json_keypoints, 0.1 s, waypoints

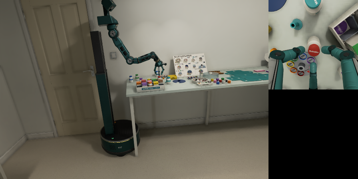R 559 -49 961, 1 0 -100, -96 -30 0, 46, tips 0 -32 152, 27 16 153, -27 16 152. Base. Camera 169 -1840 1396, 4 95 -31, 99 -7 -9
{"arm": {"points": [558.3, -49.3, 1081.4, 590.5, -39.5, 961.6, 527.3, -59.1, 961.3], "thumb": [0.0, -31.6, 152.2], "index": [27.1, 15.6, 152.6], "middle": [-27.1, 15.6, 152.5]}, "base": [0.0, 0.0, 0.000]}

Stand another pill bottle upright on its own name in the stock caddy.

{"arm": {"points": [558.3, -49.3, 1066.4, 590.4, -39.5, 946.6, 527.4, -59.1, 946.3], "thumb": [0.0, -31.8, 152.3], "index": [27.3, 16.0, 152.7], "middle": [-26.7, 15.3, 152.9]}}
